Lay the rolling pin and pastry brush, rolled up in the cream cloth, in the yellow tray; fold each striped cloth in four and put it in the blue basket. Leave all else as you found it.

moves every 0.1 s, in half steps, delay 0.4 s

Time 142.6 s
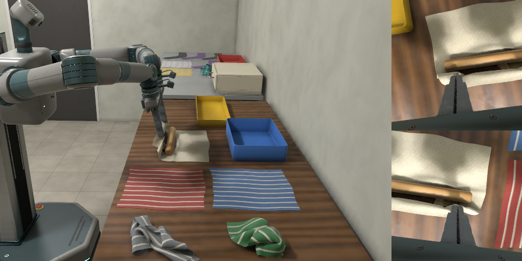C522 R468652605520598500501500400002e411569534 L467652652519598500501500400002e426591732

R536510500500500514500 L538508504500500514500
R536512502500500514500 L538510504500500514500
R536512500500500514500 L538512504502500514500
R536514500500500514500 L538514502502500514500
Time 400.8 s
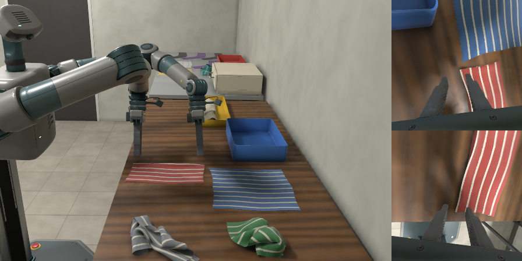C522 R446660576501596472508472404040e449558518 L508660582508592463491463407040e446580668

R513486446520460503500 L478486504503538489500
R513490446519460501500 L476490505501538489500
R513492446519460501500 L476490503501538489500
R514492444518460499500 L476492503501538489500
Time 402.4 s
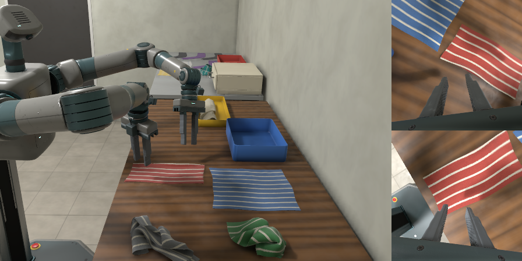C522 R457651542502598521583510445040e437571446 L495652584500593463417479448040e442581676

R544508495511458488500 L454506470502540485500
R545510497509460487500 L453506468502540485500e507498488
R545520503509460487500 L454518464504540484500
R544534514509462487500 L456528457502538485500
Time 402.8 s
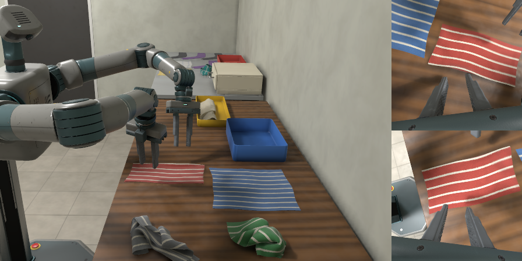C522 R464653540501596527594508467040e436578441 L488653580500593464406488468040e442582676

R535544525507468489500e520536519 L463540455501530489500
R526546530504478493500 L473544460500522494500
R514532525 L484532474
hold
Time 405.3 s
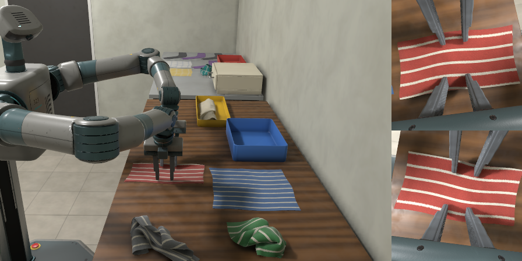C522 R476669545500596528600500500040e443589449 L477669569500596472400500500040e448586665

hold
hold
R497498503
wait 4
L498500501
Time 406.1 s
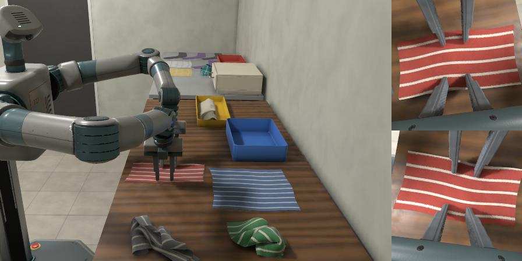C522 R475669545500596528600500500040e443589449 L477669568501596472400501500040e448586665

R498502501 L498502501
R498504501 L498504501
R498506501 L498506501
R500506500 L498508501
R500506500 L498510501
R498508501
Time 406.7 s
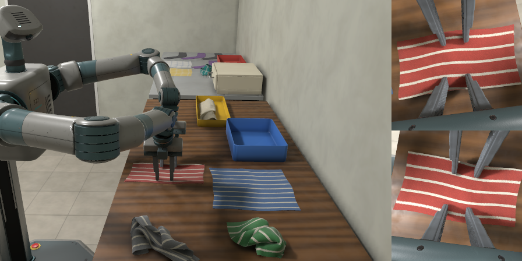C522 R475669545500596528600500500040e443589449 L477669568501596472400501500040e448586665

R498506501 L498506501
hold
hold
R500504500
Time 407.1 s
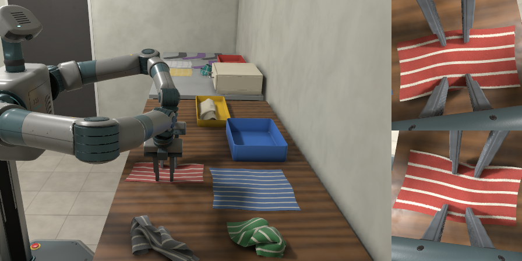C522 R475669545500596528600500500040e443589449 L477670568501596472400501500040e448586665

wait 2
R498504501500500500497 L498504501502500499497
hold
R498504501500500500497
L498506501500500500497
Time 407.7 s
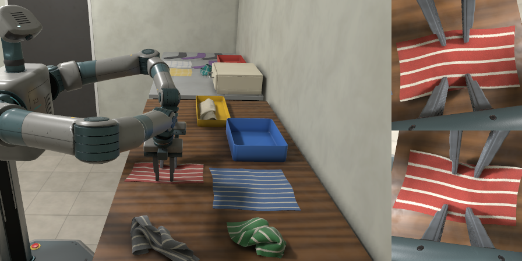C522 R475669545500596528600500500040e443589449 L478670568501596472400501500040e448587665

R498504501498500499497
L498504501500500500497
R498506501500500500497
R500504500500500500500 L498504501500500500497
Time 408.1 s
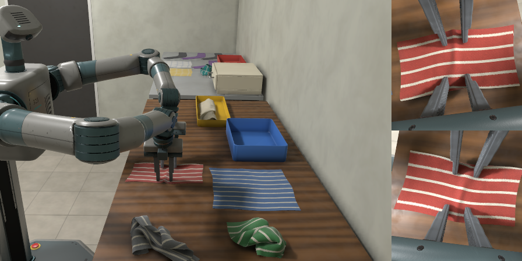C522 R475669545500596528600500500035e443589449 L477670568501596473400501500035e448586665

R499504498500500500497
L499506502500500500497
R499504498500500500497
L499504502500500500497
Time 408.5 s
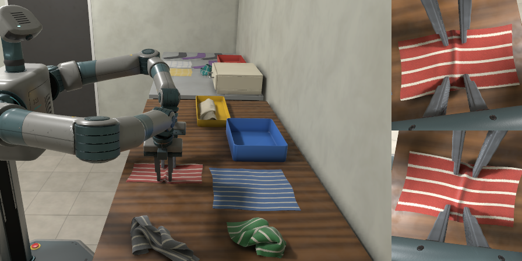C522 R475669545500596528600500500029e443589449 L477670568500596473400500500029e448586665

R500506500500500500497
L498506501500500500497
R498506501500500500497
L498506501500500500497
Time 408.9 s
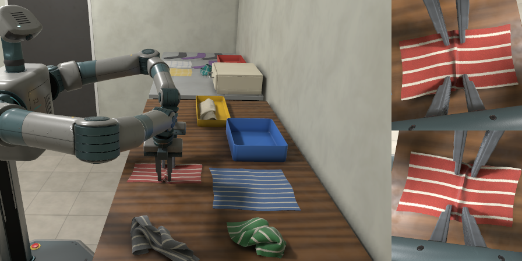C522 R475669545500596528600500500024e443589449 L477670568500596472400500500024e448587665

R498504499500500500497
L498504501500500500497
R498504499500500500497
L499506502500500500497
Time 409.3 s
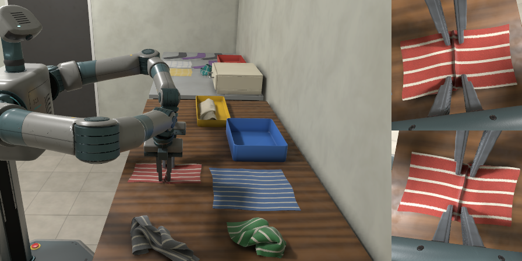C522 R475669545500596528600500500019e443589449 L477670568500596472400500500019e448587665

R500506500500500500497
L499504502502500499497
R500504500498500501497
L500506500502500499497
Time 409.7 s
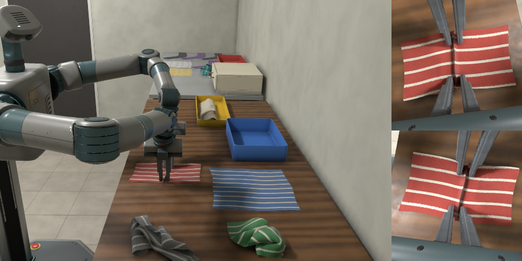C522 R475669545500596528600500500014e443589449 L477670568500596472400500500014e448587665

R499506498498500499497 L500506500500500500500
L500506500500500500497
L498504501
R498504499500500500500
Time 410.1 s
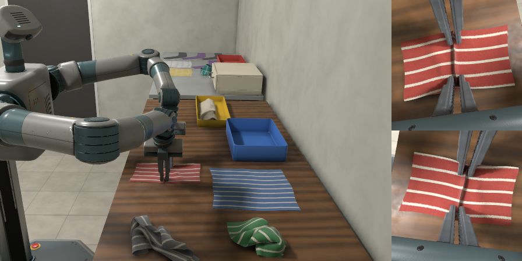C522 R475669545499596528600500501008e443589450 L477670568501596473400501500009e448586665

L499506502
R498506499500500500507
hold
R498504499
hold
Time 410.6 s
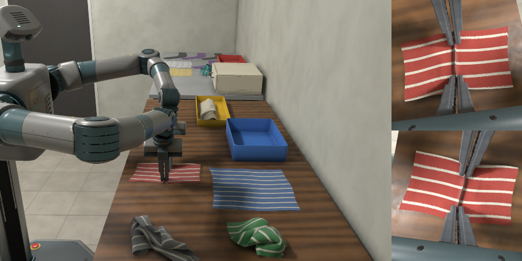C522 R475669545500596528600500501004e443589449 L477670568501596472400501500005e448587665

hold
R499506498
L499504502
hold
L499506502
R498504499
hold
hold
R498506499
hold
hold
R498506499498500501492 L499506502500500500497
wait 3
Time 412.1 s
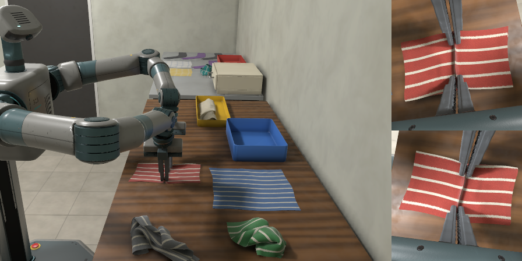C522 R475669545500596528600500501005e443589449 L477670568501596472400501500005e448587665

hold
R499492498 L499492502
R499478498 L499478502
R499456498 L499456502
R498436499500502500500 L499436502502500501500
R496426499 L497424503
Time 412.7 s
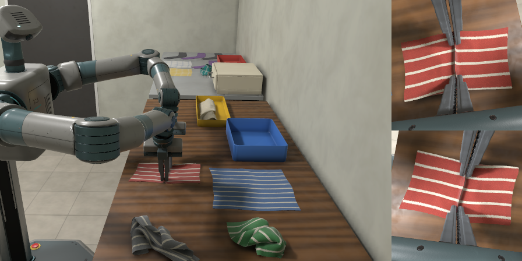C522 R475669545500596528600500501004e443589450 L477670568501596472400501500003e448587665

R496422499 L497422503
R498422499e495458504 L499422502
R499424498e496458507 L501422502
R499422498498500501500e493454504 L499422502
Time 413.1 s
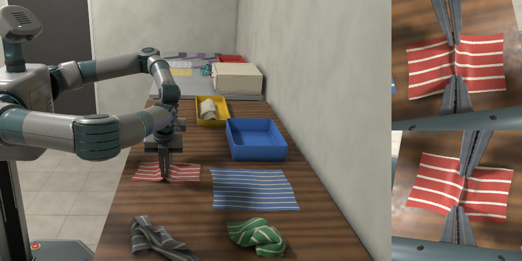C522 R476663545500596528600500500004e442585449 L477663568500596472400500500002e447582665

R498422499 L499422502
R499422498 L501422502
R502422499 L505422503501500498500e491460492
R508424500499500496500 L509424503e491458490
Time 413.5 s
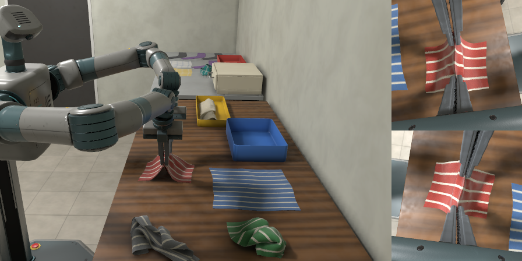C522 R476650545500596528600500500004e441578449 L477650568500596473400500500002e446576665

R514424498 L513424502501500496500
R518426499498500494500 L518424503500500494500
R525426499500500492500 L523426501502500491500
R533432499499500490500 L534430502501500489500
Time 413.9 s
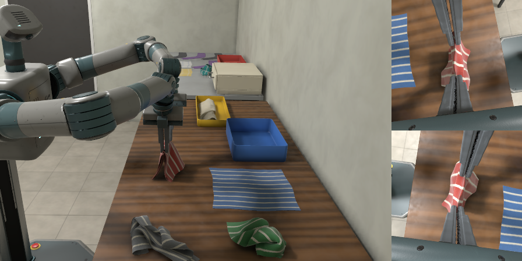C522 R476638546500596528600500500004e440572450 L478638568500596473400500500002e444569665

R544436499498500488500 L542436502501500489500
R552444499498500488500 L553444503500500487500
R558452499498500488500 L557452504502500487500
R556460498498500488500 L556460504502500487500
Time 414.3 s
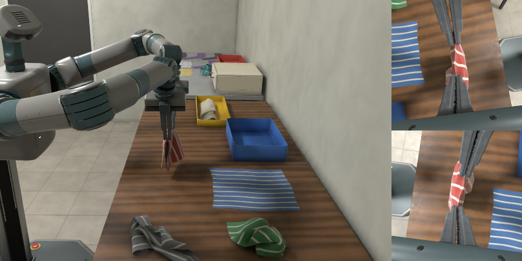C522 R479626546503596528600497500004e438567451 L481626568503596473400504500002e443563663

R546468499499500490500 L547468503501500489500
R529480498 L528480502
L513490502
R504496499 L503496503501498498500
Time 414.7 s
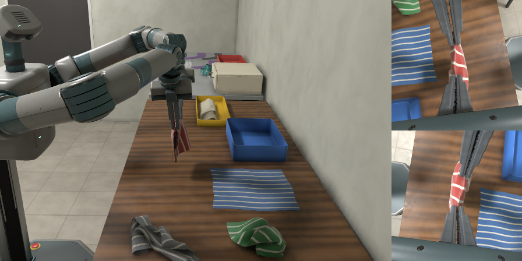C522 R488617546509596528600491500004e439564454 L490617568509596473400510500002e443560661

hold
L499498502
hold
hold
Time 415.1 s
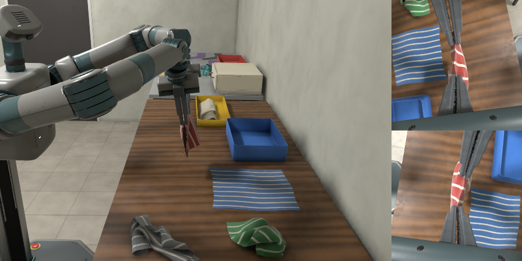C522 R493614545512595528599487500004e440563455 L495614568513595472401513500002e443560659

hold
hold
hold
hold
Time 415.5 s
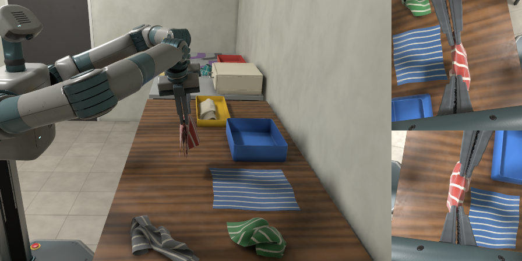C522 R493614545512595528599487500004e440563456 L495614568513595473401514500002e443559659

hold
hold
hold
hold
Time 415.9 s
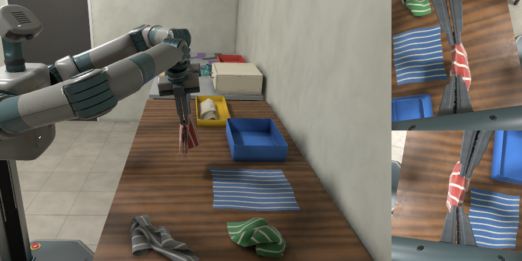C522 R493614545512595528599487500004e440563456 L495614568513595473401514500002e443559659

hold
hold
hold
hold
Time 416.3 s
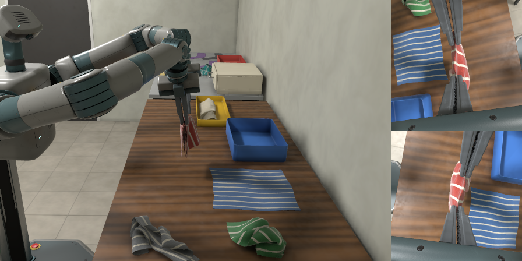C522 R493614545512595528599487500004e440563456 L495614568513595473401514500002e443559659

hold
hold
hold
hold
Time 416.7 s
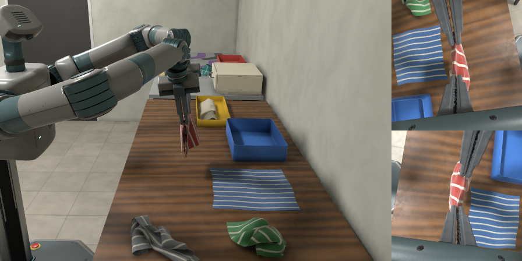C522 R493614545512595528599487500004e440563456 L495614568513595473401514500002e443559659

hold
hold
hold
hold
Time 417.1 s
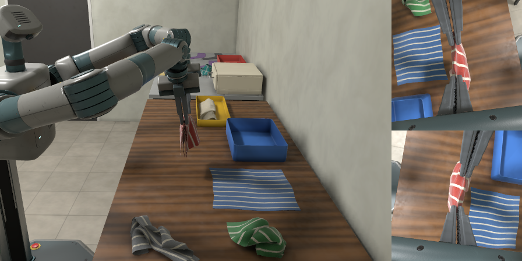C522 R493614545512595528599487500004e440563456 L495614568513595473401514500002e443559659

R498498501 L498498501
R499498502 L498498499
hold
R498498501499500498500
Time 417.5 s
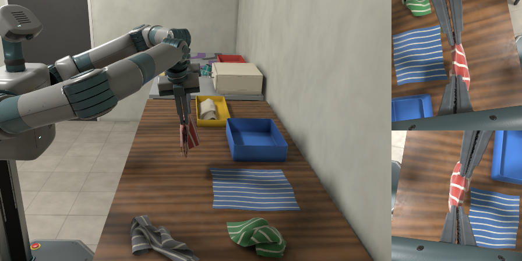C522 R493614545512595528599487500004e440563456 L495614568513595473401514500002e443559659

Re499494502
hold
hold
hold
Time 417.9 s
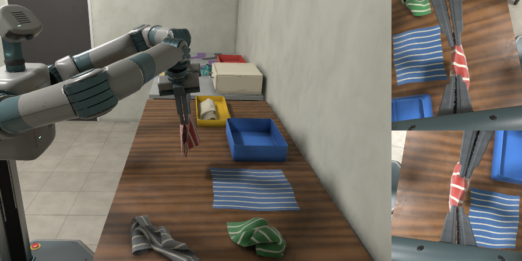C522 R493614546512595528599487500004e440563456 L495614568513595473401514500002e443559659

hold
R498498501 B500501500
B503505500
B507514500
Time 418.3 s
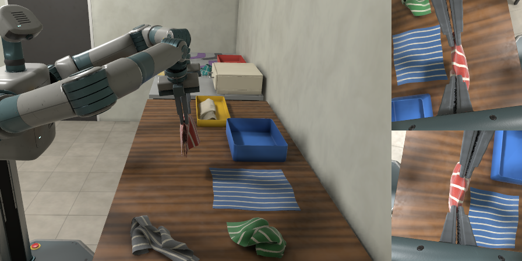C522 R493614546513595528599486500004e439562456 L495614568513595473401514500002e443559659

B513526500
B519537501
B524546501
L500500506 B527553501
B529558501
